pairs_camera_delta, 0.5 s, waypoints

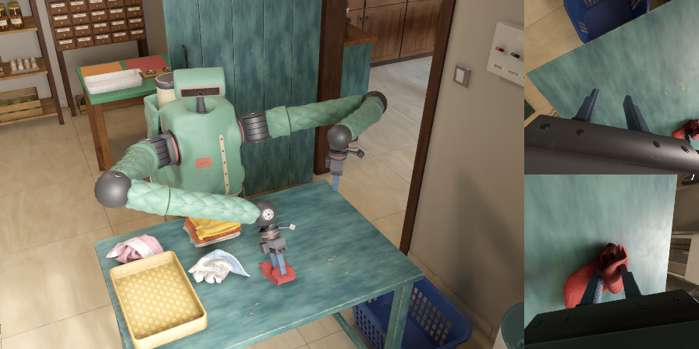R 62 331 1812, 27 96 13, 47 -1 -88, 31. L 285 36 2026, 1 84 54, -20 53 -83, 44. Base. Camera 1282, -1 -84 -54

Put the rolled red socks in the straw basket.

R: position x=-4 y=-2 z=+6 rotation rx=+10.2 ry=-3.5 rz=+5.4 grip=+23 | L: position x=+0 y=+0 z=+0 | base forward=+0 left=+0 turn_left=+0.0
